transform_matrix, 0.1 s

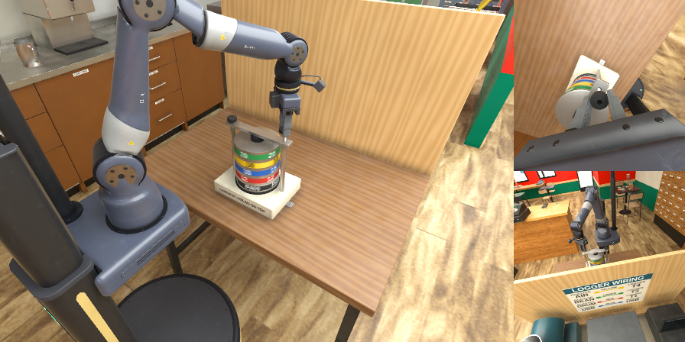R 441 -237 293, -1 0 -100, -72 -70 1, 31. Base. Camera -225 -607 758, 63 45 -63, 57 -82 -1
matrix: 0.696 -0.718 -0.011 0.441 -0.718 -0.696 0.000 -0.237 -0.008 0.008 -1.000 0.293; gripper: 0.031
base: 0.000 0.000 0.000

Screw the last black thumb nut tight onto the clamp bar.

matrix: 0.701 -0.713 -0.009 0.442 -0.713 -0.701 0.001 -0.237 -0.007 0.006 -1.000 0.292; gripper: 0.000
